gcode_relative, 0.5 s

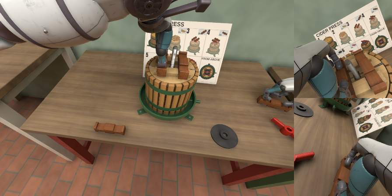R 591 -639 28, 0 2 -100, 51 86 2, 30, tips 24 23 134, 25 93 136, 9 54 93. L 644 -87 251, -2 -10 -99, -98 19 0, 20, tips 24 -30 134, 26 -84 136, 9 -56 79. Base. Camera 254 -5 505, 64 -4 -76, -7 -100 0

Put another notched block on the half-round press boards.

T1 G91 G1 X0.2 Y0.4 Z-3.5 A0.0 B0.0 C0.0 S29.9
T1 M100 (thumb) 1.0 0.1 -0.1
T2 G91 G1 X0.0 Y0.1 Z-2.9 A0.0 B0.0 C0.0 S4.4
